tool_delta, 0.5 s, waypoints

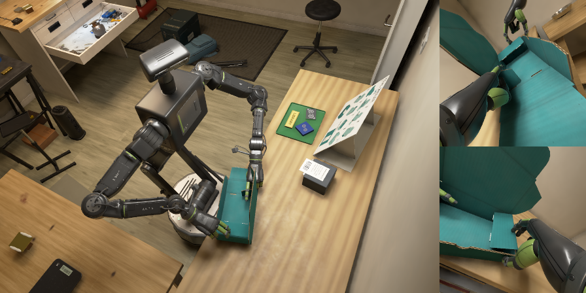R -135 1206 485, 27 96 -7, 85 -27 -46, 63, tips 15 16 126, 24 94 123, 4 93 125, -10 41 66, -21 39 59. L 13 1283 704, -6 93 -37, 13 37 92, 0, tips 20 -88 78, 28 -145 95, 6 -40 64, -10 -38 58, -22 -38 54. Base. Camera 2138, -8 79 60, 99 11 0

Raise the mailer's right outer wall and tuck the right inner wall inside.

R499500501500500500483t501502498i499496500m501496500l500501499 L499499499501501499500t499499499i505509510m500500500r500500500l500500500 B500500500
